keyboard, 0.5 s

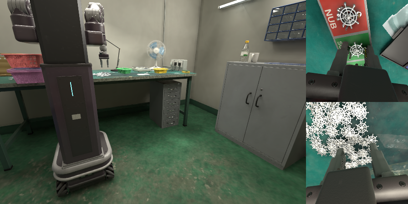R -501 127 1500, 0 100 -1, 97 0 22, 50. L -812 185 1399, 0 100 -1, -6 1 100, 35. Base. Camera 963, 1 32 95, 100 -2 0

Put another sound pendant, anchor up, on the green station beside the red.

R> x9 L> z15
